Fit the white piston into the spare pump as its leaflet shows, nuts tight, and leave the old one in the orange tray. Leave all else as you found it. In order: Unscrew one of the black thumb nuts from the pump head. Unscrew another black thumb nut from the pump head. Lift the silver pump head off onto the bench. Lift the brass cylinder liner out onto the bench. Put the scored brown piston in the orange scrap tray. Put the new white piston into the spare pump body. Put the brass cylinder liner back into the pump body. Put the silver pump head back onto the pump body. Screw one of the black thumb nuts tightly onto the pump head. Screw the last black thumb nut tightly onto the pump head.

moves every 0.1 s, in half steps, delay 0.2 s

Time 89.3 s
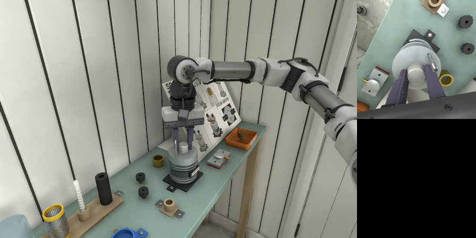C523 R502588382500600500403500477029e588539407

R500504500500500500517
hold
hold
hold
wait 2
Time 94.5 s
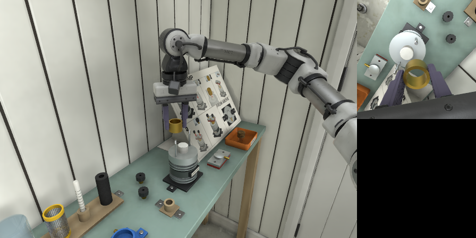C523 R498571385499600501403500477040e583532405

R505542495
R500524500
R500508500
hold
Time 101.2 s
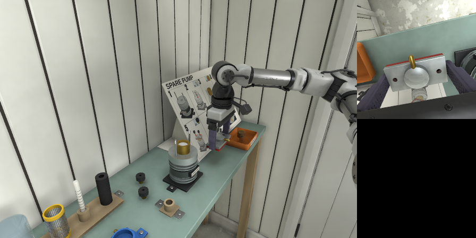C523 R532592404500600500443500418096e622546404

R447416462
R436428454
R425448446500502500500
R420472443
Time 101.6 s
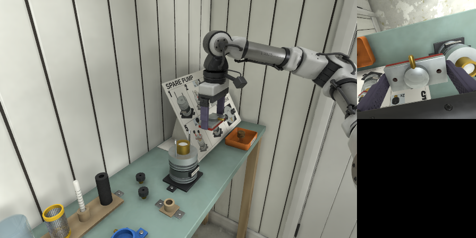C523 R524571398500600500443500418096e611535404

R425502448
R438526456
R460538472
R482538487
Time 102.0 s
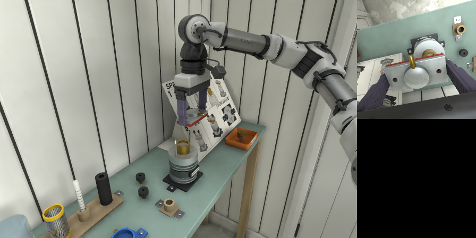C523 R507565386500600500443500418096e593528404

R494524497
hold
hold
hold
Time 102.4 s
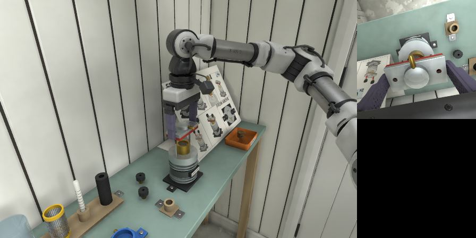C523 R502572382500600500443500418096e588530404

R502502500
R502506500
R502512502
R500514502e504500501
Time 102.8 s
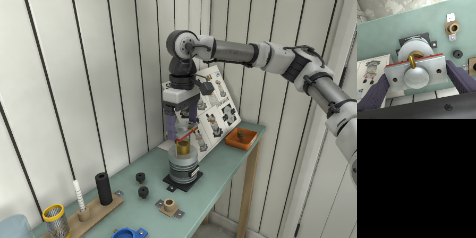C523 R502573382500600500443500418096e588531404

R500516500
R500518498
R500520500
R500518500
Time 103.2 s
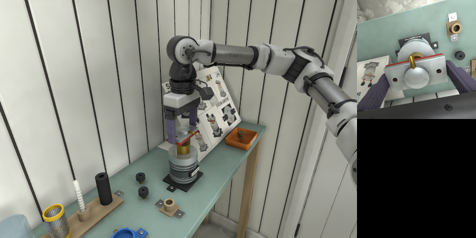C523 R502576382500600500443500418096e588531405

R500518500
R500518500
R500512500
hold
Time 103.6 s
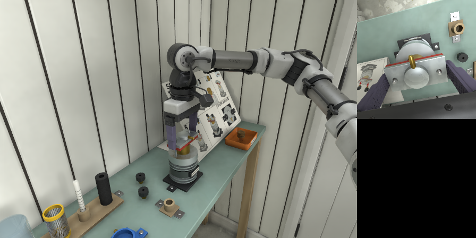C523 R502580382500600500443500418096e589533405

hold
R500502500500500500514
hold
hold
R500502500
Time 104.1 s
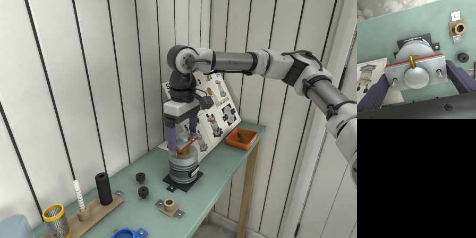C523 R502581382500600500443500418096e589534406

hold
hold
R498482500500500500460
R498448500500500500460
R474436496500500500460
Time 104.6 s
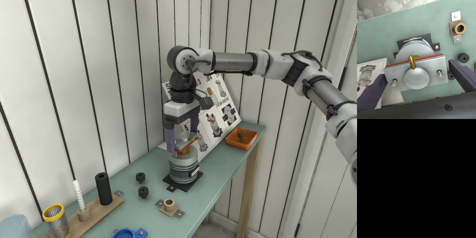C523 R502581382500600500443500418110e589534406

R435454490500498500460
R407488486500498500460
R401520485500500500465
R409546486
